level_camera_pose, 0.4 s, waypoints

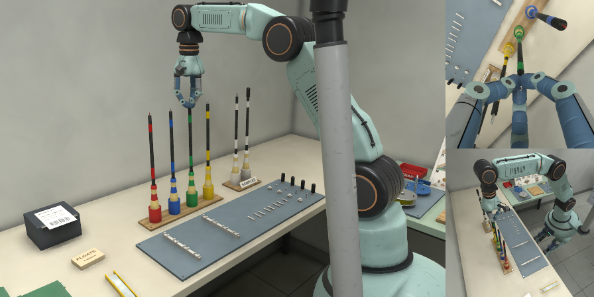R -100 251 1143, -1 100 2, -74 -2 68, 0, tips 0 -6 146, 7 4 146, -8 4 146. Base. Camera 603, 0 33 94, 100 -1 0
R475563536499600502426498568000t500500500i500500500m500500500 B500500500

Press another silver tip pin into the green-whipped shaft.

R475562536500600502426498568001t500498500i502501500m498502500
